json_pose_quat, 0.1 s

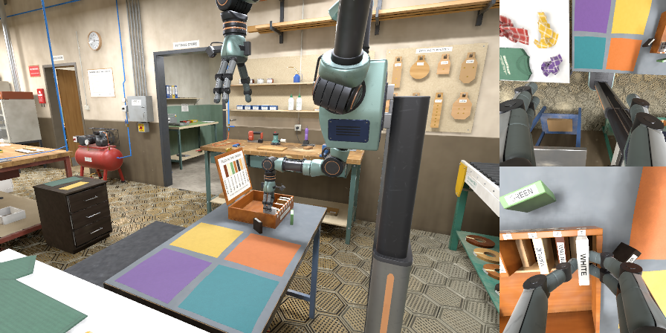R 454 -277 900, -1 4 -100, -1 100 4, 11, tips 0 -13 145, 12 14 146, -12 14 147. L 315 327 1462, 0 0 -100, 0 -100 0, 126, tips 0 75 145, 12 -74 147, -12 -74 147. Base. Camera -45 986 1458, 42 -87 -24, -90 -44 0
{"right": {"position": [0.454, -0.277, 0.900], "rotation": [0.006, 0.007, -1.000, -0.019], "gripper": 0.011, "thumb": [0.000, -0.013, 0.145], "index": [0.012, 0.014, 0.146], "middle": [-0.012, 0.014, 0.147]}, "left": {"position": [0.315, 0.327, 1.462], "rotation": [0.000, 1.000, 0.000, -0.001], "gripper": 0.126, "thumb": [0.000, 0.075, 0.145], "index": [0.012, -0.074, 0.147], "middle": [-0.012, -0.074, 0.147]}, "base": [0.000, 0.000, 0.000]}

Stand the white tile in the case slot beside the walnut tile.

{"right": {"position": [0.454, -0.277, 0.891], "gripper": 0.000, "thumb": [0.000, 0.002, 0.138], "index": [0.012, 0.002, 0.141], "middle": [-0.012, 0.001, 0.142]}}
